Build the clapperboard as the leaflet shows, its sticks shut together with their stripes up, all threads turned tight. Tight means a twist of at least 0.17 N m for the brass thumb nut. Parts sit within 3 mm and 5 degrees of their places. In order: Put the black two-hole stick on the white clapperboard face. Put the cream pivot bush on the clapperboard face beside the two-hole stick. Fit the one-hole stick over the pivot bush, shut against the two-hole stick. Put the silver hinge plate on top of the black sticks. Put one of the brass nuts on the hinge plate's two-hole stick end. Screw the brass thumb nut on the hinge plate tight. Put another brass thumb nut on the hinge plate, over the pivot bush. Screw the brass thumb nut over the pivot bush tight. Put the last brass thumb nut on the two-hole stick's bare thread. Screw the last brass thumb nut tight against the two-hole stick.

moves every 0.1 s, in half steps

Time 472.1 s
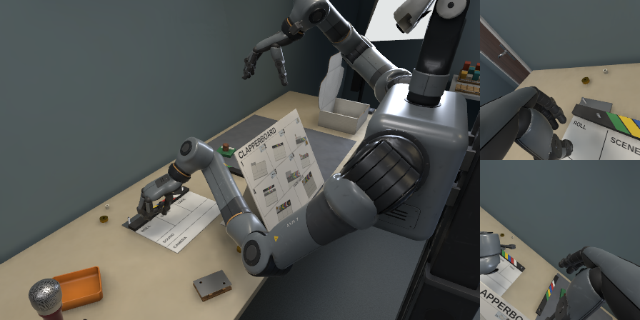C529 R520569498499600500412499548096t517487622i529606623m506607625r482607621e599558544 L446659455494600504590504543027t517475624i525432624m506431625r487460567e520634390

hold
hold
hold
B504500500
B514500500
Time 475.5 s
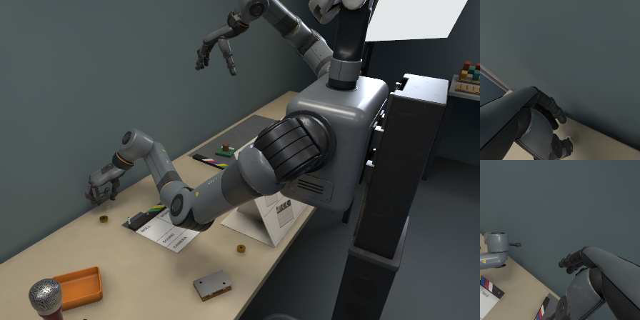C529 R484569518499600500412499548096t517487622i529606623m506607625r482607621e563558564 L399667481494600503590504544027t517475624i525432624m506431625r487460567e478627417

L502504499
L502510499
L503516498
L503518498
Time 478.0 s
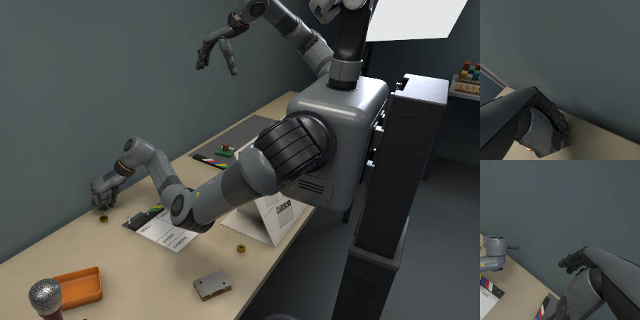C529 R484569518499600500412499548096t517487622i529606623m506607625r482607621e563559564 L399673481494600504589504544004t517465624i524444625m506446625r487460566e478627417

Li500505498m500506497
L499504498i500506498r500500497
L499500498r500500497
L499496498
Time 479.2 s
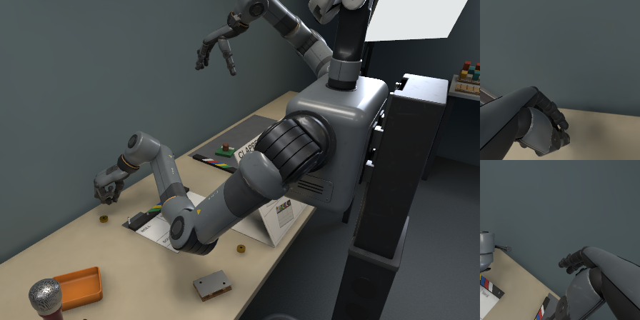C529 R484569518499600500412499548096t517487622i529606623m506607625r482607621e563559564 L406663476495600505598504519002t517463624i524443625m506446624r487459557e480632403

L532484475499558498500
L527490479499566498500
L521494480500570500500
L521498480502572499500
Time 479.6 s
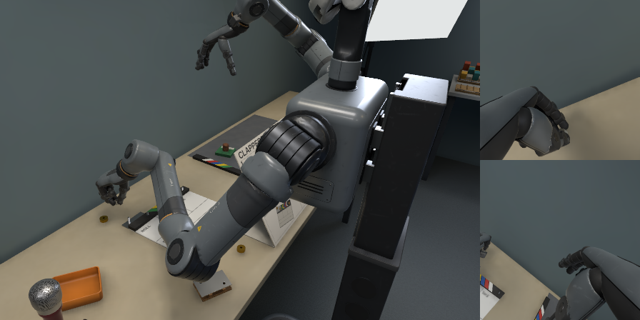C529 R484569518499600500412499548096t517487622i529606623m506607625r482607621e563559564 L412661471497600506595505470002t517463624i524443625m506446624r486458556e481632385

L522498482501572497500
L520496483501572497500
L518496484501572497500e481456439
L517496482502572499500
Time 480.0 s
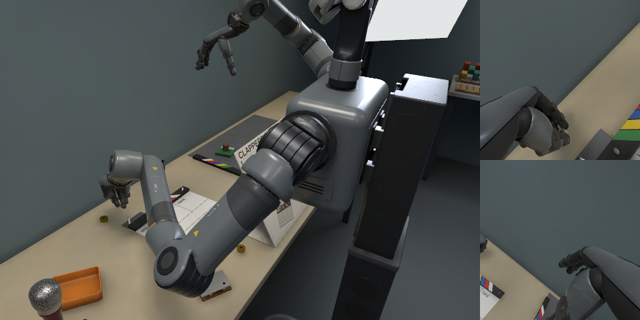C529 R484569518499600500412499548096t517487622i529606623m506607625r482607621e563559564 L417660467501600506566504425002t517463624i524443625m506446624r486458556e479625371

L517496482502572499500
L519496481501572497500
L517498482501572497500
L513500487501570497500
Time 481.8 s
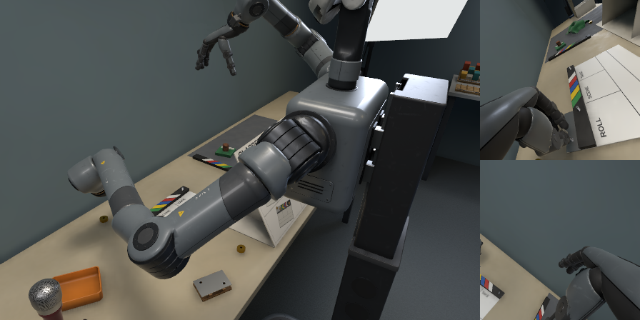C529 R484569518499600500412499548096t517487622i529606623m506607625r482607621e563559564 L422665462506600503478504402002t517463624i524444625m506446624r486457556e468613371

hold
L499502498
L500502500
hold
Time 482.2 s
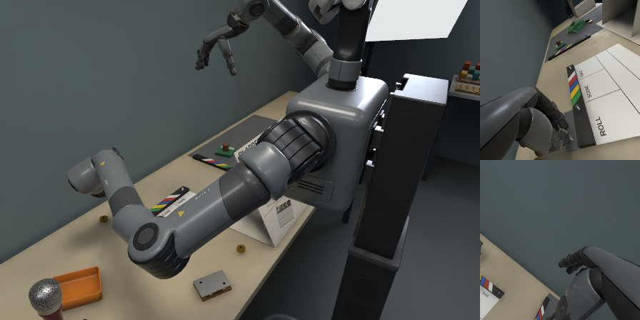C529 R484569518499600500412499548096t517487622i529606623m506607625r482607621e563559564 L422665462506600503478504402002t516463624i524444625m506446624r486457556e468613371

L500500500
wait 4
L502502499
L502506499
L500506500
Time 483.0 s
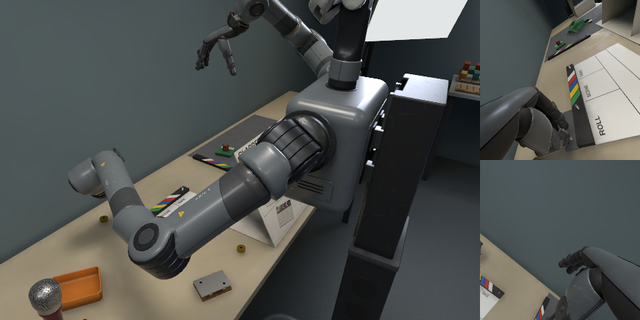C529 R484569518499600500412499548096t517487622i529606623m506607625r482607621e563559564 L422666462506600502478504402002t516463624i524444625m506446624r486457556e468614371

L500504500
L500502500
hold
L500502500
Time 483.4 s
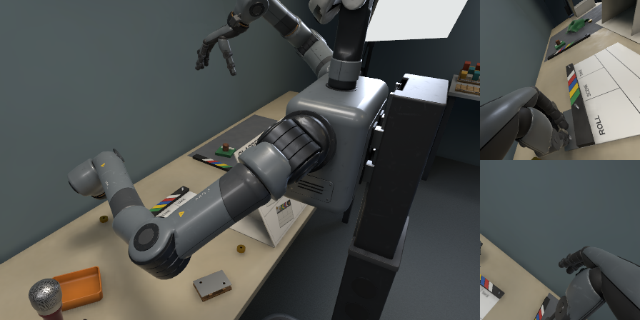C529 R484569518499600500412499548096t517487622i529606623m506607625r482607621e563559564 L422667462506600502478504402002t516463624i524444625m506446624r486457556e469614371

hold
hold
hold
L500502500
L500504500
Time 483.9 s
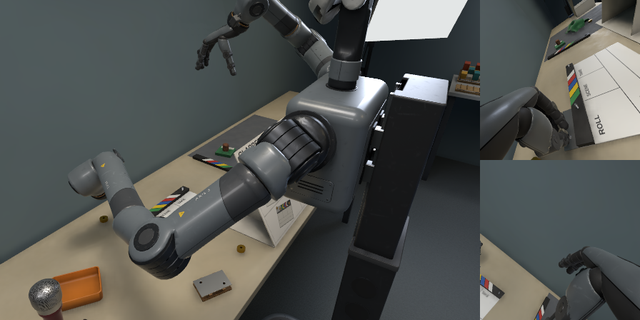C529 R484569518499600500412499548096t517487622i529606623m506607625r482607621e563559564 L422667462506600502478504402002t516463624i524444625m506446624r486457556e469614371

L500508500
L500512500
L500514500
L500514500
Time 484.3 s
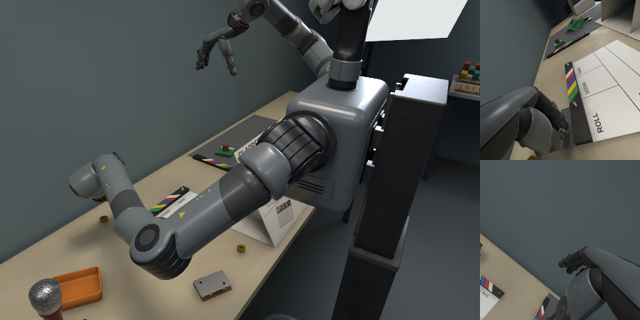C529 R484569518499600500412499548096t517487622i529606623m506607625r482607621e563559564 L422669462506600502478504402002t516463623i524444625m506446624r486457556e469615372

L501512502
L501510502
L500506500
hold
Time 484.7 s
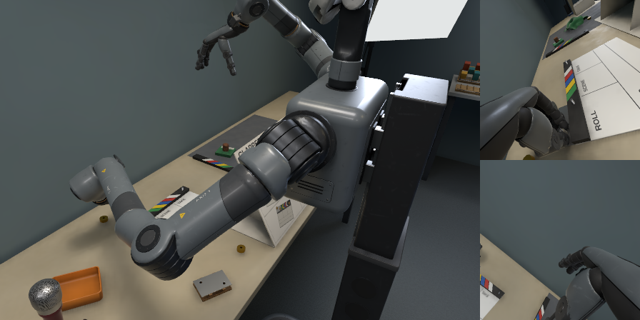C529 R484569518499600500412499548096t517487622i529606623m506607625r482607621e563559564 L422671462506600502478504402002t516463624i524444624m506446624r486457556e469615372

hold
hold
L500500500t501494498i500503499m500502499
Lt501500500i500501500m500501500
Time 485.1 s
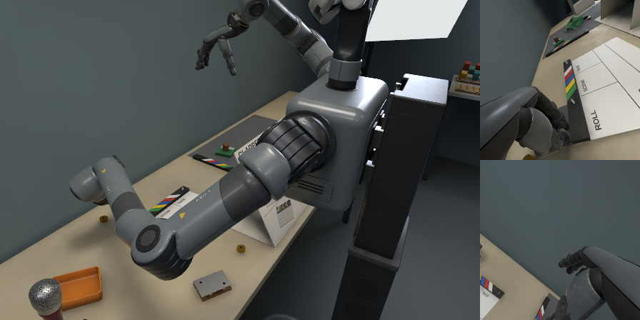C529 R484569518499600500412499548096t517487622i529606623m506607625r482607621e563559564 L422671462506600502478504402002t516464624i524444625m506446625r486457556e469616372

Lt500501500i500499500m500499500
Lt500501500i500498500m500498500
Lt499502500i500498500m500497500
Lt499502500i500497500m500497500
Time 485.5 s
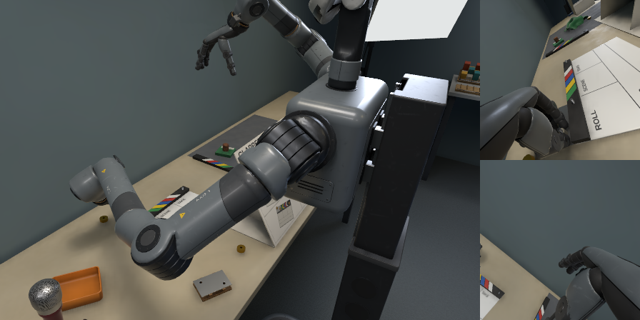C529 R484569518499600500412499548096t517487622i529606623m506607625r482607621e563559564 L422671462506600502478504402007t516466624i525441625m506443625r486457556e469616372

Lt500505500i500495500m500493500r500502504
Lt500503500r500503506
Lt501502500r500503507
Li500499500r500501506
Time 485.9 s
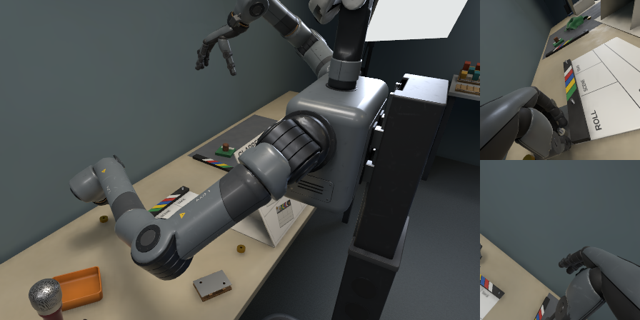C529 R484569518499600500412499548096t517487622i529606623m506607625r482607621e563559564 L422671462506600502478504402016t517469624i525437625m506437625r487460563e469616372

Lr500500504
Lr500500503
hold
Lr500500501
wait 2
L500498500
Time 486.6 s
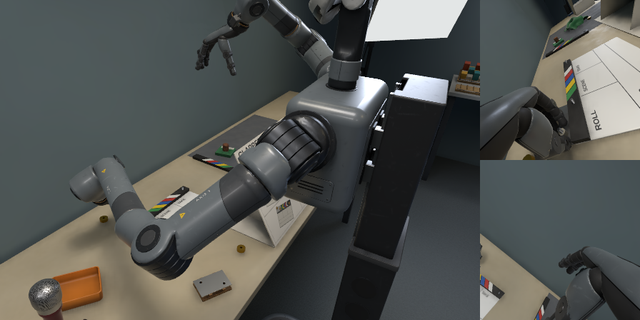C529 R484569518499600500412499548096t517487622i529606623m506607625r482607621e563559564 L422671462506600502478504402016t517469624i525437625m506437625r487460567e469616372

L500494500
L500490500
L500486500
L500484500
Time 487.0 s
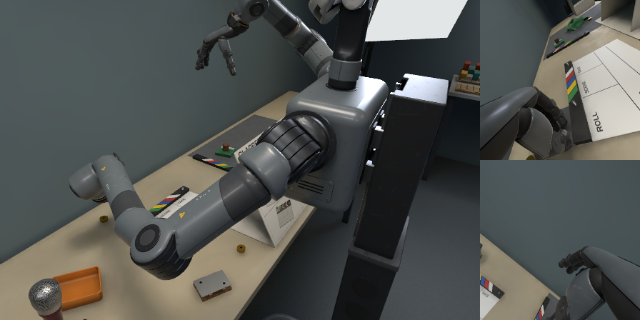C529 R484569518499600500412499548096t517487622i529606623m506607625r482607621e563559564 L422669462506600502478504402016t517469624i525437625m506437625r487460567e469615372

L502480499
L503472501
L500466500
L500468500
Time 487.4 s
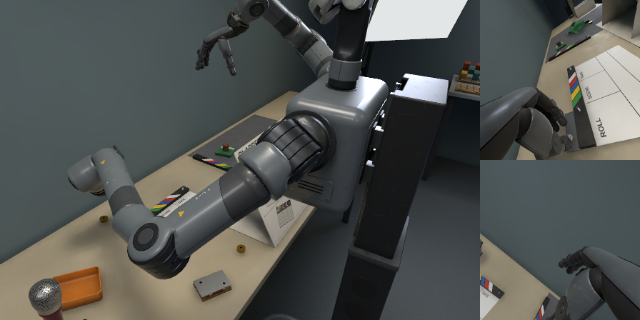C529 R484569518499600500412499548096t517487622i529606623m506607625r482607621e563559564 L422663462506600502478504402016t517469624i525437625m506437625r487460567e468613371

L500474500
L500484500
hold
hold
hold
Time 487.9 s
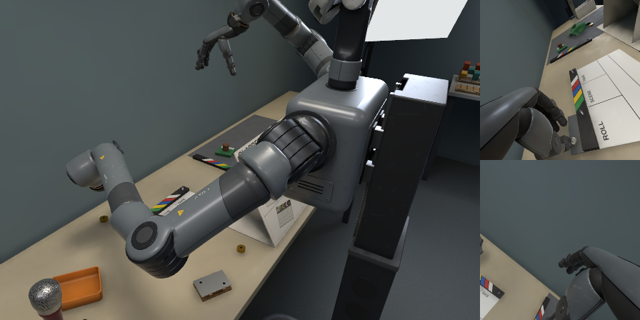C529 R484569518499600500412499548096t517487622i529606623m506607625r482607621e563559564 L422660462506600503478504402016t517469624i525437625m506437625r487460567e468612370

R500496500 L500498500
R500488500e500488500 L500488500e500488500
R502476499e500476500 L500476500e500476500
R502466499e500464500 L500464500e500466500
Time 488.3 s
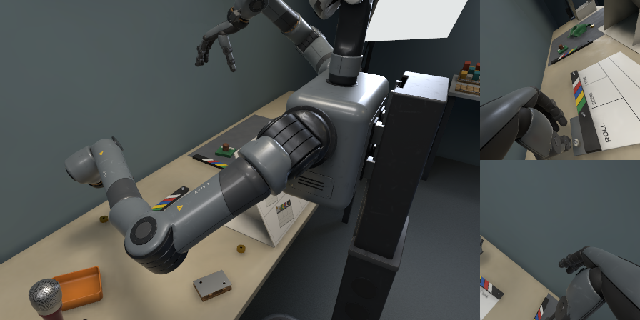C529 R484565518499600500412499548096t517487622i529606623m506607625r482607621e563556564 L422657462506600502478504402016t517469624i525437625m506437625r487460567e468610370

R502456499e499460498 L502456499e500460500
R500448500e497454499 L502450499e499456498
R500454500e499456498 L500454500e499456498
R500460500e500460500 L500458500e500460500
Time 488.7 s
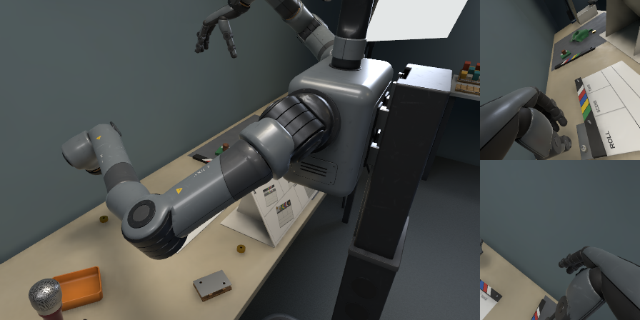C529 R484555517499600500412499548096t517487622i529606623m506607625r482607621e562547564 L422646462506600503478504402016t517469624i525437625m506437625r487460567e468600370

R500460500e500462500 L500460500e500462500
R500462500e500462500 L500462500e500462500
R500460500e500462500 L500462500e500460500
R500462500e500462500 L500462500e500460500
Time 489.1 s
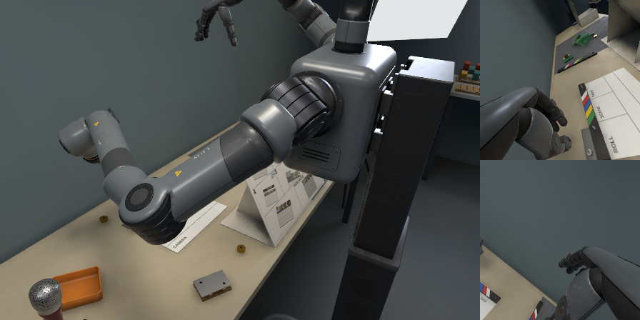C529 R484546518499600500412499548096t517487622i529606623m506607625r482607621e562538564 L422638462506600502478504402016t517469624i525437625m506437625r487460567e468592370

R502462499e500462500 L500460500e500462500
R502464499e501462502 L500462500e500464500
R501462502e500462500 L500462500e500462500
R501462502e500462500 L500462500e500462500
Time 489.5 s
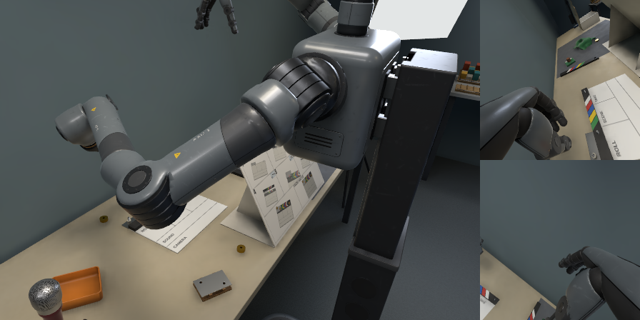C529 R484538518499600500412499548096t517487622i529606623m506607625r482607621e562530564 L422629462506600502478504402016t517469624i525437625m506437625r487460567e467584370

R500462500e500462500 L500464500e500462500
R500462500e500462500 L500464500e502462499
R500462500e500462500 L500462500e502462499
R500462500e500462500 L502462499e502462499
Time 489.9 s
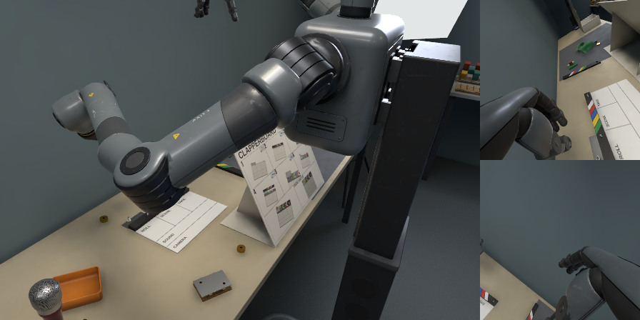C529 R484530518499600500412499548096t517487622i529606623m506607625r482607621e562522564 L422621462506600503478504402016t517469624i525437625m506437625r487460567e467575370

R500468500e503462501 L502468499e503462501
R502478499e504470502 L500478500e501468502
R502490499e503484501 L500490500
hold
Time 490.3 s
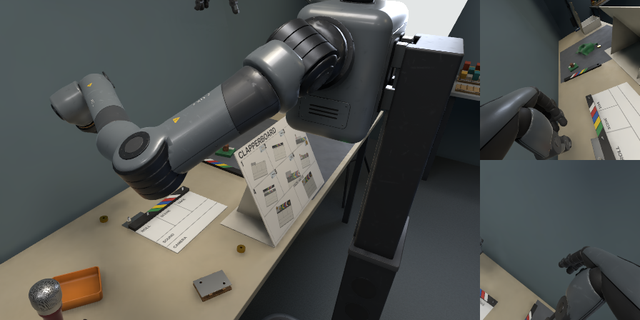C529 R484526518499600500412499548096t517487622i529606623m506607625r482607621e563515564 L422617462506600503478504402016t517469624i525437625m506437625r487460567e468569370

hold
hold
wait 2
Rr500499500
Rr502482501
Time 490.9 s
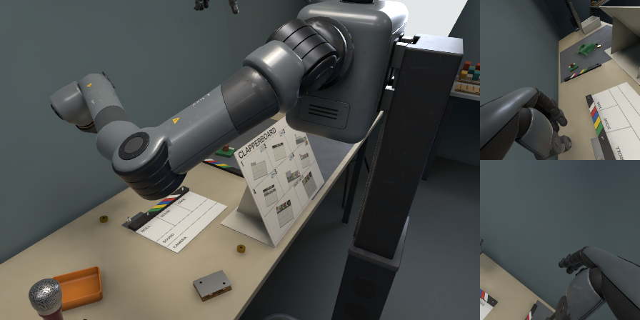C529 R484526518499600500412499548096t517487622i529606623m506607625r482607621e563516564 L422617462506600503478504402016t517469624i525437625m506437625r487460567e468569370

Rr504452490
Rr505437462
Rr503454450
hold
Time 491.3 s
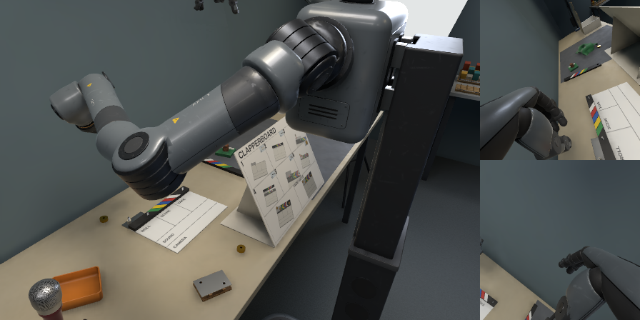C529 R484526518499600500412499548096t517487622i529606623m506607625r487543589e563516564 L422617462506600502478504402016t517469624i525437625m506437625r487460567e468569370

Rr500497479
Rr500500492
Rr500500495
R499500498
